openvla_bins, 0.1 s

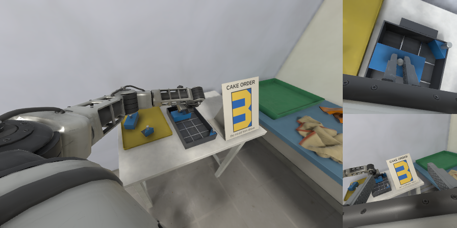R 428 83 44, -5 -62 79, 100 -5 3, 110. L 58 -23 686, -25 28 93, 90 -30 33, 14. Head 34 42. Camera 523, 0 -74 -67

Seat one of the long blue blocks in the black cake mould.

128 128 128 128 128 128 255 128 130 130 128 128 128 0 128 128
